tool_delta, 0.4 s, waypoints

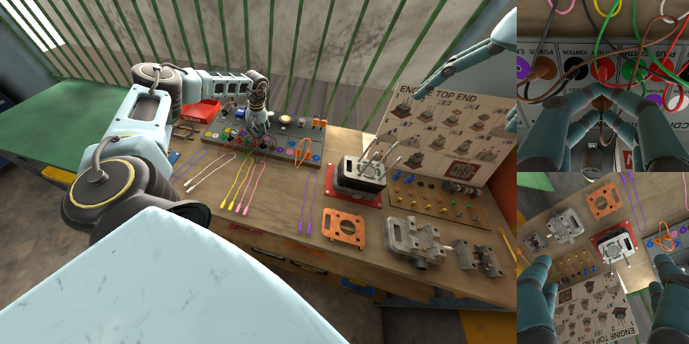R 354 172 272, 0 100 0, -74 0 68, 112, tips 19 -66 131, 19 66 131, -19 66 131, -19 -66 131. L -4 518 585, 3 100 5, -96 1 29, 0, tips 19 5 131, 19 -7 132, -19 -11 131, -19 7 131. Base. Head 43 54. Camera 1400, 0 81 59, 100 0 0

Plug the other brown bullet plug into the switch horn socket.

R499500500500500500500 L499501504500510500500t500493497i500514494m500510496r500492497 B500500500
